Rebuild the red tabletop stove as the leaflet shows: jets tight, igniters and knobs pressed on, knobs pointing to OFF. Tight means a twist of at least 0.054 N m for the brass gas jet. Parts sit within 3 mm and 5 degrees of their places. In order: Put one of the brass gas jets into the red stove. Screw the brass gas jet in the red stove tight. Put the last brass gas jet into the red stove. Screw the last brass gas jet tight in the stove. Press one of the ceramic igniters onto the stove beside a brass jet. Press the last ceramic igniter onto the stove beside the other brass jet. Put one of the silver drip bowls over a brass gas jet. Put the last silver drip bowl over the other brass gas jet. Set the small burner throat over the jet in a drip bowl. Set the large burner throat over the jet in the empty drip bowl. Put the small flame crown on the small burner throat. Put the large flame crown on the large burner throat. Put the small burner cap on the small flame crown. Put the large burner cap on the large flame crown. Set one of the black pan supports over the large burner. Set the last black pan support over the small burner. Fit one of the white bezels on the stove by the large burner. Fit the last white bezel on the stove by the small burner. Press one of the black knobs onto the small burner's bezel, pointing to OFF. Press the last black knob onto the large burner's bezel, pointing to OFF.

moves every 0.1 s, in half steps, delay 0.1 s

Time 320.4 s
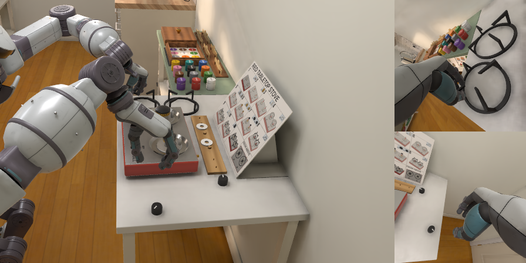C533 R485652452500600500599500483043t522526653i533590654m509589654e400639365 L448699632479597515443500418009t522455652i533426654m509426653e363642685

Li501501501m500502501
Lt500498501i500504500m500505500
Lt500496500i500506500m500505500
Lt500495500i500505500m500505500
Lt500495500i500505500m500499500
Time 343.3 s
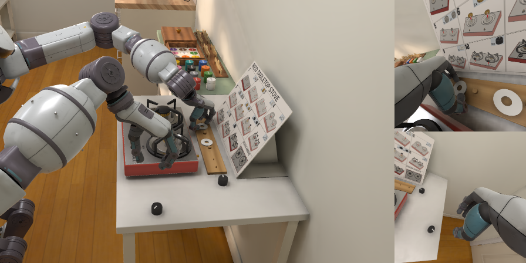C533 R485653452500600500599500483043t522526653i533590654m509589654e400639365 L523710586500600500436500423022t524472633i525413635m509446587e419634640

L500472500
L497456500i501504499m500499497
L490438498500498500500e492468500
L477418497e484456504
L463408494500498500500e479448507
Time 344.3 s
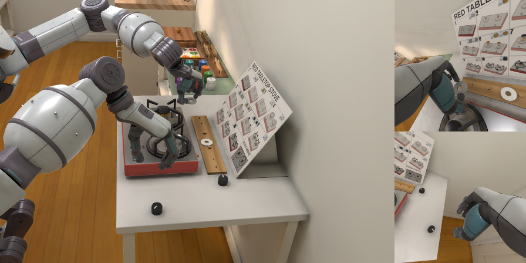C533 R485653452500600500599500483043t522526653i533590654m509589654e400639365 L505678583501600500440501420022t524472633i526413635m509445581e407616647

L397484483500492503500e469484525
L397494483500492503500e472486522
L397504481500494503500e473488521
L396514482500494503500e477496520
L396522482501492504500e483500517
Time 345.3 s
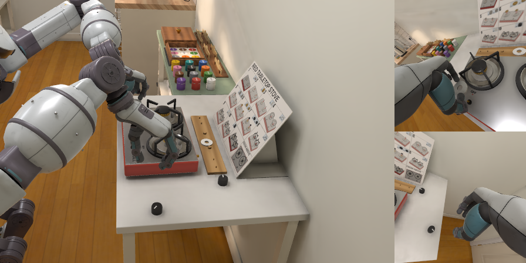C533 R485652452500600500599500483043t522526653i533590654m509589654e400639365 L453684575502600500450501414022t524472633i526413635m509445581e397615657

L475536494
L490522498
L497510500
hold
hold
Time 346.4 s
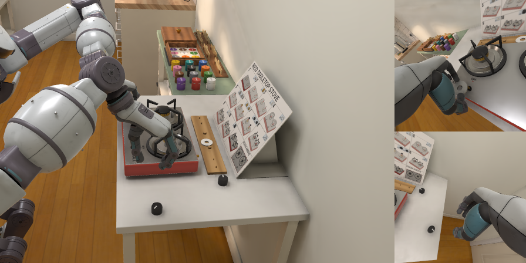C533 R485652452500600500599500483043t522526653i533590654m509589654e400639365 L449690573502600499451501413022t524472633i526413635m509445581e398617657

L518518490496500487500t501497499m500500499
L511526494497500491500
L504528499e507510499
L500524500
L500516500
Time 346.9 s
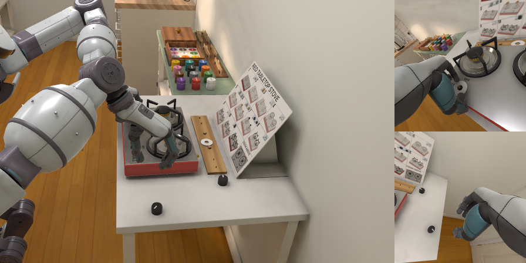C533 R485652452500600500599500483043t522526653i533590654m509589654e400639365 L452697571510599498451503413022t525472633i526413635m509445581e401621656

L500510500
L500504500
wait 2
Lt500498500i500502500
L500502500t499500500i500501500
Lt500501500i500499500
hold
Lt500502500i500498500
Lt500502500i500498500
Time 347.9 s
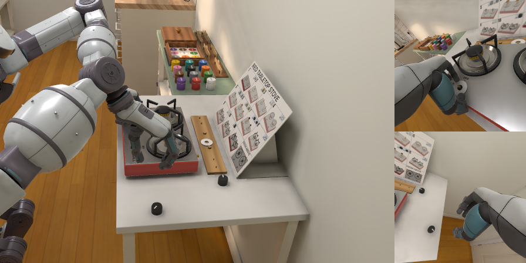C533 R485653452500600500599500483043t522526653i533590654m509589654e400639365 L452698571510599498451503413025t525474633i526411635m509445581e401621656

Lt500505501i499495500
Lt500506502
hold
Lt500504502
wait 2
L501492499
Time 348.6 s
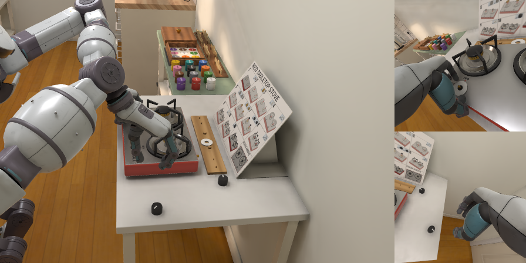C533 R485652452500600500599500483043t522526653i533590654m509589654e400639365 L452697572510599497451503413031t525478634i525407635m509445581e401621656

L501474499
L514450497t500499500i500500501m500500503
L534430495t500498499m500501507e494466489
L558428491500502503500t500497499m500500507e502462479
L581436485501504504500t499498499m500500507e516468468
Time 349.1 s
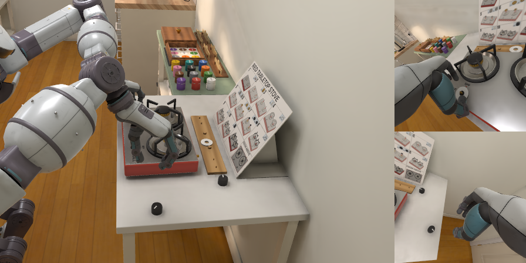C533 R485652452500600500599500483043t522526653i533590654m509589654e400639365 L457686571510599497451503413031t525478635i525407636m509446586e400615654

L596450484501504504500t499499499m500500505e527480462
L601464483m500500504e533486456
L603476483501502501500
L606484483501504501500
L609494483501504501500e544506448
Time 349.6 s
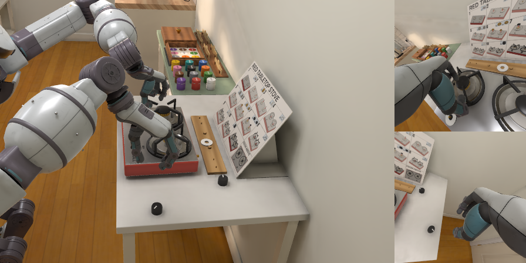C533 R485653452500600500599500483043t522526653i533590654m509589654e400639365 L480676566505600498449501414029t524476634i525407636m509446592e407612644

L609502483501504501500e546506441
L608514481501504501500e547514440
L606524483501504501500e547526442
L602538484500504500500e547532442
L596552484501504499500e544534442
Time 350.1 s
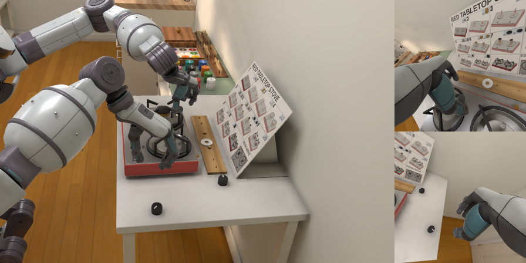C533 R485653452500600500599500483043t522526653i533590654m509589654e400639365 L511677561500600499445500416030t524476634i525407636m509445592e422617625

L581566485501504499500
L562578489501502499500
L538576496
L518558499e511528492
L506534500
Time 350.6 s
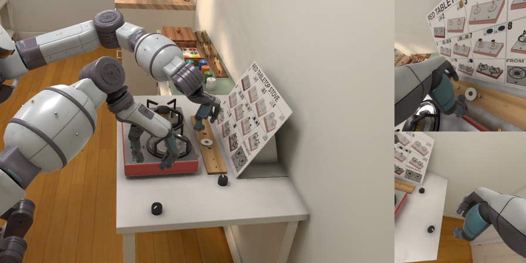C533 R485653451500600500599500483043t522526653i533590654m509589654e400639365 L527693558499600500444499417030t524476634i525407636m509445592e430626616

L499516499
hold
hold
hold
hold
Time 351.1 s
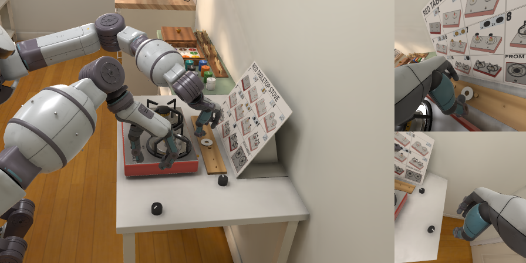C533 R485652452500600500599500483043t522526653i533590654m509589654e400639365 L528698558500600500444500417030t524476634i525407636m509445592e430628616

hold
hold
L500520500
L500542500
L500554500
L500550500e506518497
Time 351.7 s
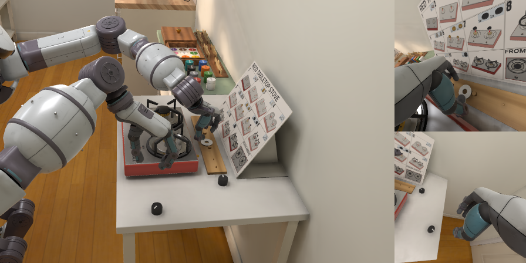C533 R485653452500600500599500483043t522526653i533590654m509589654e400639365 L528705558500600500444500417030t524476634i525407636m509445592e431632616

L499540499
L499524499
L500516500
L500508500
hold
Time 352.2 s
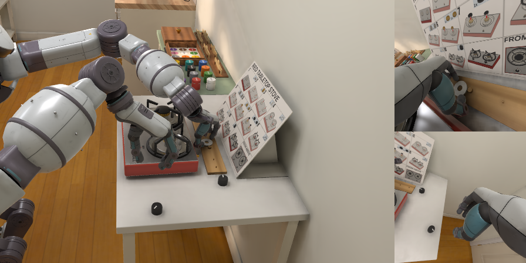C533 R485652452500600500599500483043t522526653i533590654m509589654e400639365 L527710558501600500444501417029t524476634i525407635m509445592e432634616

hold
L500504500i499499501
Lt500499499i500502500
Lt500495499i500505500
hold
Li500505500
Lt500497500i500505500
Lt500501500i500501500
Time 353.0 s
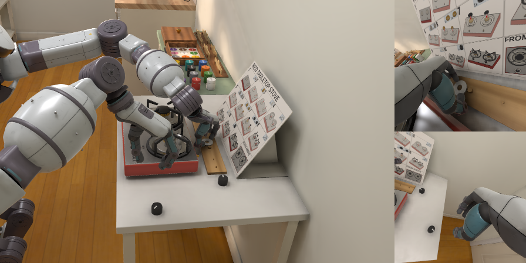C533 R485652452500600500599500483043t522526653i533590654m509589654e400639365 L528710558501600500444501417023t524472633i525412635m509445592e432634616

Lt500499499i500502499m500500498
Lt501498499m500501496
Lt501497500i501503500
Lm500500496
L500502500m500500496
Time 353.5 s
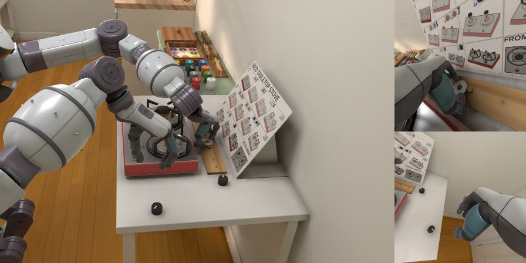C533 R485652452500600500599500483043t522526653i533590654m509589654e400639365 L527710558501600500444501417022t524472633i525412635m509446588e432634616

L500496500i500503499m500500496
L501488499m500500496
L501480499t500496499i500504499m500500496
L499472499
L496454499m500499498
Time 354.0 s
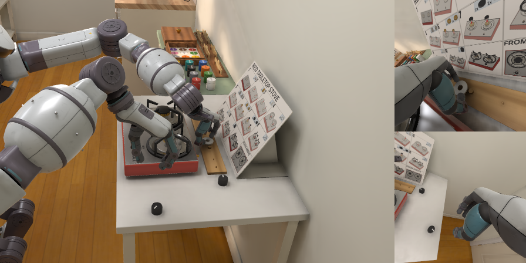C533 R485653452500600500599500483043t522526653i533590654m509589654e400639365 L528708558500600500444500417021t524472633i525413635m509446582e431633616

L492434497e492464500
L479416493e486450503
L466410486e482448507
L451410478500498500500e482450507
L435424471e482454507
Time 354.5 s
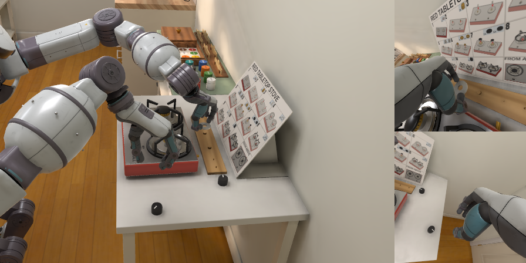C533 R485652452500600500599500483043t522526653i533590654m509589654e400639365 L522688556501600500444500417022t524471633i525413635m509445581e428623618

L421442465500498503500e482458507
L414456461500496503500e483464505
L408472461500496503500e486472506
L406484458500496503500e487476504
L403494458500496503500e493482499
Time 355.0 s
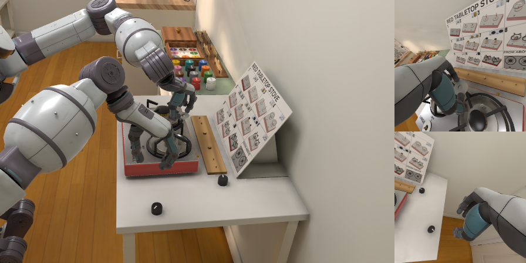C533 R485653452500600500599500483043t522526653i533590654m509589654e400639365 L498675545501600500446501416022t524471633i525413635m509445581e423612620

L401504457e497488494
L404512457500496503500e500492492
L404520457e496474482
L406530458500496503500e493462473
L408534458e500476472
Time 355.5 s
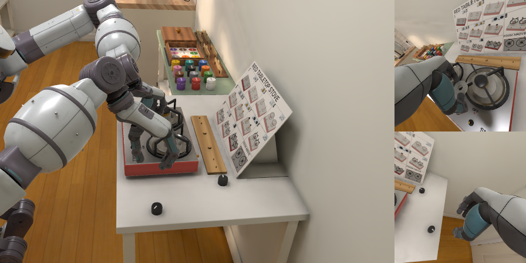C533 R485652452500600500599500483043t522526653i533590654m509589654e400639365 L472678534502600500449501414022t524471633i525413635m509445581e421605617

L415544462e512500472
L430548468500498506500e516510476
L455546480
L475536488500498503500
L490520496
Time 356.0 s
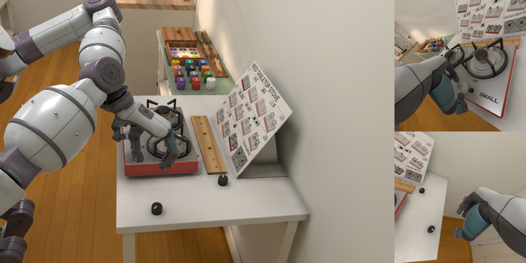C533 R485653452500600500599500483043t522526653i533590654m509589654e400639365 L457689528500600500450500413022t524471633i525413635m509445581e424606612

hold
hold
hold
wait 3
L510504493501500499500
L521508487503500497500
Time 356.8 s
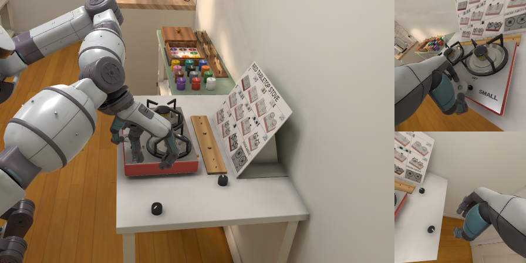C533 R485653452500600500599500483043t522526653i533590654m509589654e400639365 L456690527500600500451500413022t524471633i525413635m509445581e424608612

L524514485503500497500
L520520489
L511526494500500497500
L504528499
L500522500
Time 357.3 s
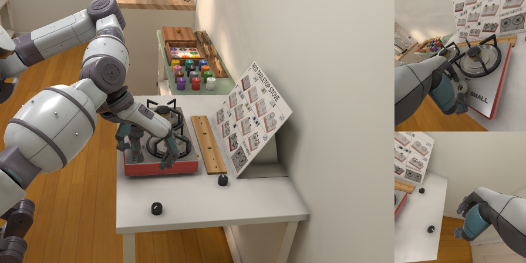C533 R485653452500600500599500483043t522526653i533590654m509589654e400639365 L461695525502600502451503413022t524471633i525413635m509445581e427610607

L500514500
L499508499
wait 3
Lt500498500i500502500
Lt501500500i500501500
Lt500501500i500499500
hold
L500502500t500502500i500498500
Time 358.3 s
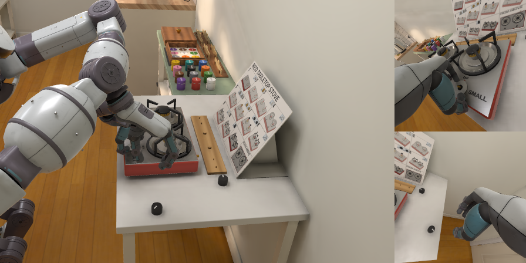C533 R485653452500600500599500483043t522526653i533590654m509589654e400639365 L461698525503600502451503413022t525472633i525412635m509445581e428612607

Lt500502500i500498500
Lt500505501i499495501
Lm500501504
Lt500502501m500501507
Lt500501500
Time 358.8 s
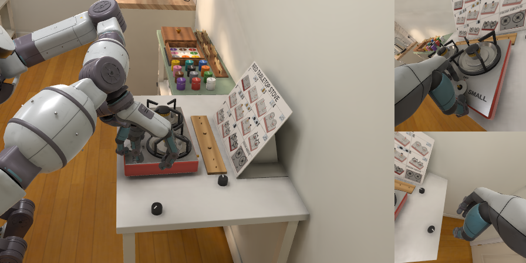C533 R485652452500600500599500483043t522526653i533590654m509589654e400639365 L461698525503600502451503413029t524477634i524407636m509446583e428612607

hold
hold
R500504503501506499500 L500490503e494488500
R501510507501520499500 L499472507
R503526514500538500500 L496452524500504500500m500500502
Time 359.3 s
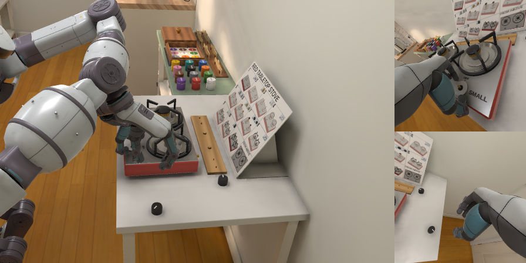C533 R485653452500600500598500480043t522526653i533590654m509589654e400639365 L461696525502600502451503413030t524477634i524407636m509446588e428611607

R504548521499556501500 L492440552500506500500m500500503
R505570528499570501500e565486546 L491438579500508500500m500500504e448468584
R507582530497578500500e574488556 L491442593499510501500e437472598
R505584528497578500500e574480562 L489448595499512501500m500500502e433482603
R505586528499576501500e564454566 L488454593501512501500e431488598
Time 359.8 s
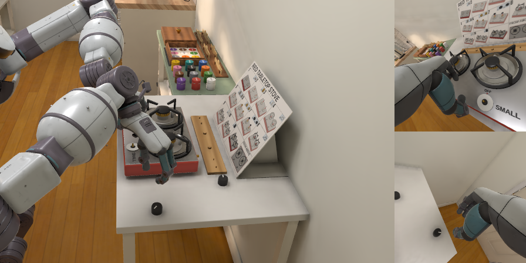C533 R487671459500600501566501425043t522526653i533590654m509589654e417636378 L459680545502600501444502417030t524477634i524407636m509446592e413603630

R507584524497574500500e555436570 L488458593501512501500e428496596
R504582521497572500500e553446571 L486460597500512500500e421504597
R503574520497562500500e547470563 L488460602500512500500e414508598
R503556514499542501500e535490544 L486460603500512500500e409512592
R503534506499522501500 L486464603501512501500e407520588
